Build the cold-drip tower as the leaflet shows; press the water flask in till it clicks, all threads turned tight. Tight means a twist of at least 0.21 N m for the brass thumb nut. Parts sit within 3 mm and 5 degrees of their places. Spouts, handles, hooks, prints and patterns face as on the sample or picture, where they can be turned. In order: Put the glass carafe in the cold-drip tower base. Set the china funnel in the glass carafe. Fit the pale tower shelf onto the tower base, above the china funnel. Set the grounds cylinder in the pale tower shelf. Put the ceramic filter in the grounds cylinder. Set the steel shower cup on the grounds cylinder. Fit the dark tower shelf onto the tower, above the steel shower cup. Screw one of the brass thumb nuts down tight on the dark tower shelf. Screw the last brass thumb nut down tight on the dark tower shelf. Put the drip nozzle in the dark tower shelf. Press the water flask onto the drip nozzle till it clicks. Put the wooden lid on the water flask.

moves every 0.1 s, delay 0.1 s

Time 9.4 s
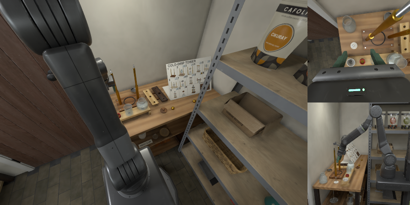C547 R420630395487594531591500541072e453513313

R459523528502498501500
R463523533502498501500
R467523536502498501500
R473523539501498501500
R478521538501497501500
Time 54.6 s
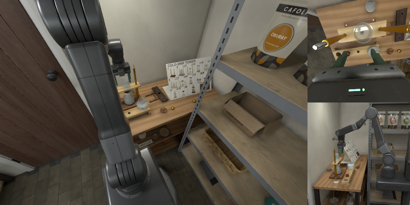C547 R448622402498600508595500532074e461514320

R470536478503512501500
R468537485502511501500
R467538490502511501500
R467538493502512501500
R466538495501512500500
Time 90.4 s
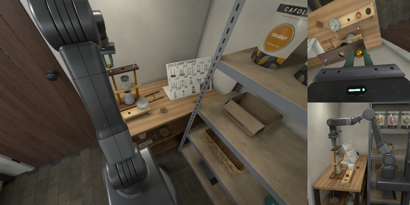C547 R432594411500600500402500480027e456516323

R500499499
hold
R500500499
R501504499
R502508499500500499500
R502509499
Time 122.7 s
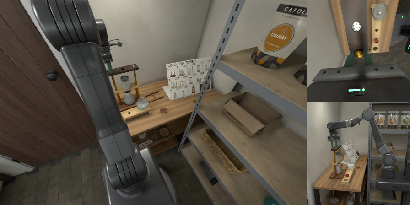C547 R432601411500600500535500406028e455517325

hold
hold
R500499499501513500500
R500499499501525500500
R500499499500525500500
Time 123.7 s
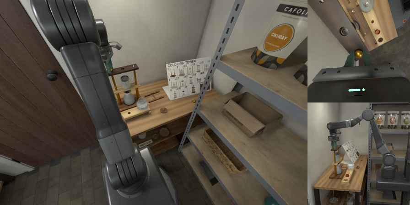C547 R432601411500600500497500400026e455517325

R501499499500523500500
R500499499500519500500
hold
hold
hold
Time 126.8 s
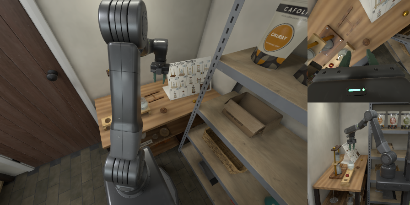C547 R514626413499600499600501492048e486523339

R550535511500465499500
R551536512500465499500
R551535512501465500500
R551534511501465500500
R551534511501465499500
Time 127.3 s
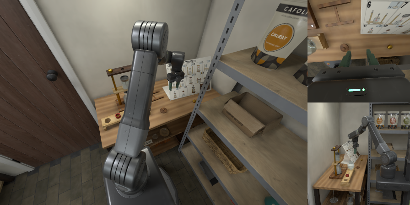C547 R541646420499600499584501554048e503539354

R551534511500465499500
R552534510500465500500
R553533509501466500500
R551530506501468499500
R548526503501470499500
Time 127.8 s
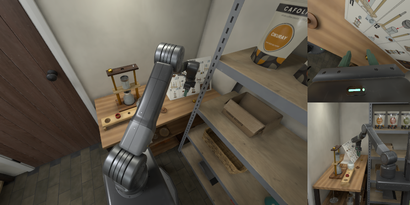C547 R569664426499600499536501593048e520561364

R540520498501477500500
R529512493500487500500
R515505492500495499500
R505501495
hold
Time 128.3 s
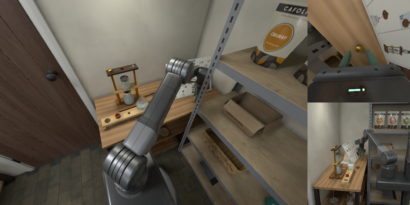C547 R585672424500600499509501600048e528571365

hold
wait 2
R499498500
hold
hold
R499499499
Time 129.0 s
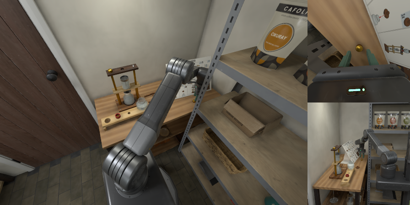C547 R585672424500600499509501600048e528570365

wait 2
R500505499501499500500
R500512500
R500517500
R500517500
R500515499
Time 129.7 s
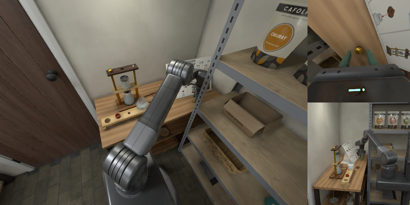C547 R585679425500600500508500600048e529574366

R500512499
R500506499
R499502499
R499500499500499500500
R499499499500499500460
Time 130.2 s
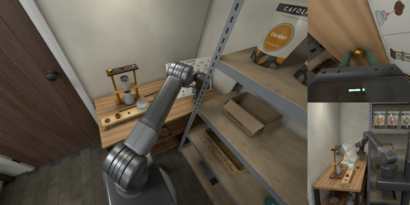C547 R585682425500600500507500600048e529577367

R500499499500500500460
R500499499500500500460
hold
hold
R499498499501500500469
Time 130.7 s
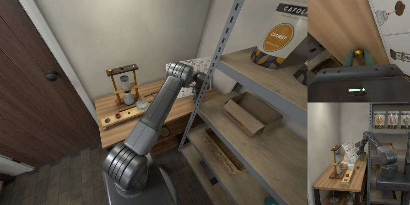C547 R585682425500600500507500600026e529577367

hold
hold
R500499499
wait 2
R499489499
R497478500
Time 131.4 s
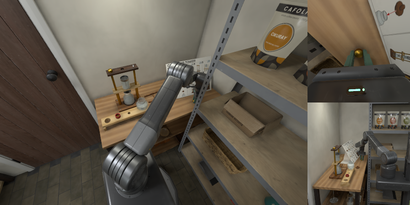C547 R585681424500600501507500600026e529575366

R489469503500496500500
R478466506500492500500
R466468510500488500500
R458471512500485500500
R453474512499483500500
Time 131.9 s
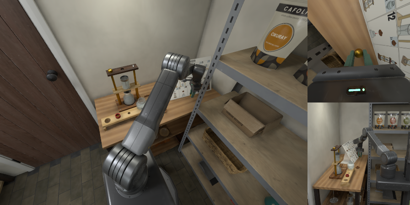C547 R572665429500600501491499600026e520563365

R452474510500482500500
R453473507500482501500
R454470504500482501500
R455468501500482500500
R456466499500483500500
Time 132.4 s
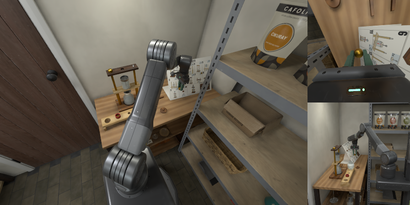C547 R547651432500600500458500591026e504548362

R458465497500484500500
R459464496500484501500
R459462494500484501500
R460462494500484500500
R460462494500484500500
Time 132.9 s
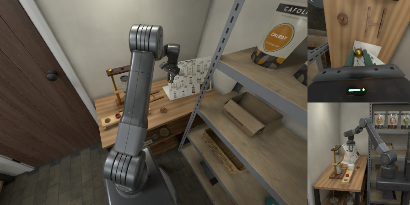C547 R525632430500600500433500574026e491535353

R460462495500484500500
R460462495499484500500
R460463496499484500500
R459463497500484501500
R458464498500483501500
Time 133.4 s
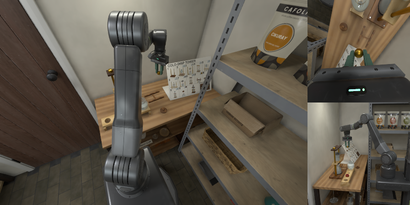C547 R504612429500600500414500551026e481526343

R457465498500483500500
R456467499500483500500
R455469498500483500500
R454471497500484501500
R454477497500485501500
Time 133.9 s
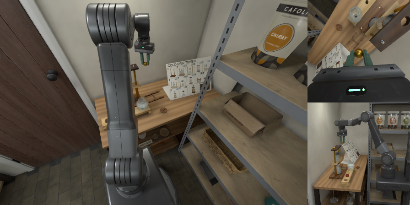C547 R481595428500600500402500522026e471521337

R456484496500486500500
R467496496500489500500
R479505497500494501500
R491506499500498501500
R497501499
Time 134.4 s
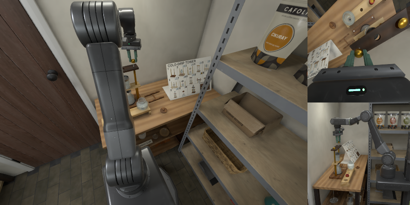C547 R466594427499600499400499506026e466521335

hold
hold
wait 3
R501500499
hold
hold
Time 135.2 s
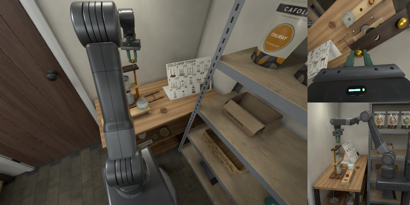C547 R466594427499600499400499506026e466521336

hold
R499503498501500499500
R499508498
R500509498
R500507499
R500505499
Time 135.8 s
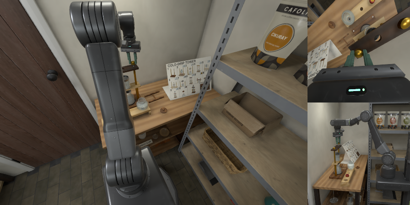C547 R466597427500600500400500506026e466521336

R500504499
R500502498
hold
hold
hold
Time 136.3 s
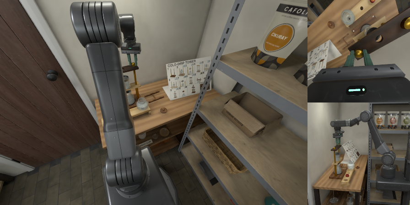C547 R466599427500600500400500506026e466521336

hold
hold
R499498498
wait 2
R499500498
R499502498500503500500
R499502498500522500500
R499501498500542500500
R499500498500553500500
R499500498500555500500
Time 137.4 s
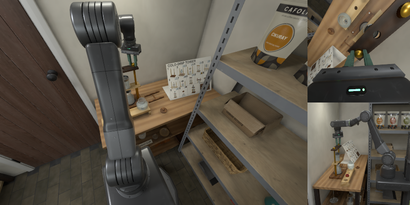C547 R466599427501600500411500545026e466521336

R499500498500555500500
R499500497500555500500
R500500497500555500500
R500500497500555500500
R500500497500555500500
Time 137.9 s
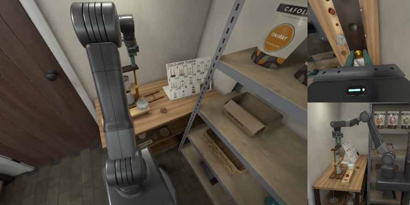C547 R466599427501600500490500599026e466521336

R500500497500555500500
R499500497500555500500
R499500496500555500500
R499500496500555500500
R499500496499555500500
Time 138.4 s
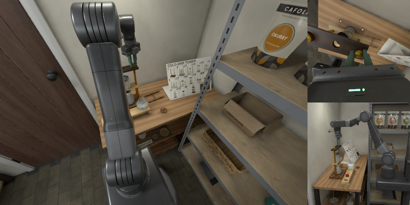C547 R466600427500600500578500562026e466521336

R499500496499555501500
R499500496499555501500
R499500496499555500500
R499500496499555500500
R499500496500555500500
